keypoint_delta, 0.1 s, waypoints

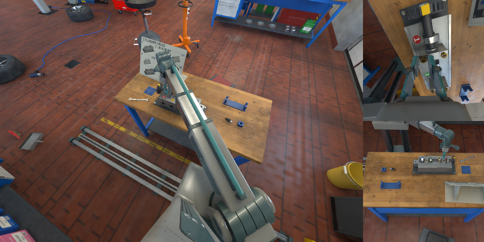R -93 615 600, 0 100 0, 61 0 79, 21. Base. Head 27 60. Camera 777, 0 87 50, 100 0 0

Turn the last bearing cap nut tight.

R500499500518500492482500508 B500500500 E496500
